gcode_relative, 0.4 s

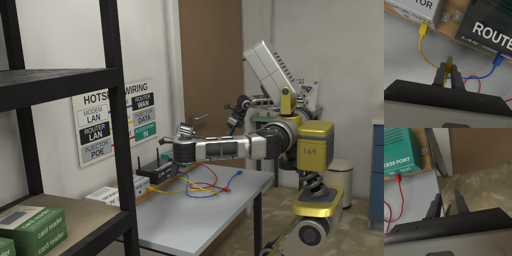R 449 -300 950, 45 0 -89, 0 -100 0, 31. L 492 177 894, 31 5 -95, 16 -99 -1, 15. Base. Camera -400 1509 1476, 49 -84 -23, -87 -50 -5

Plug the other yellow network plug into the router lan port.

T2 G91 G1 X26.3 Y-22.7 Z-15.4 A-0.2 B-0.4 C-7.7 S0.0
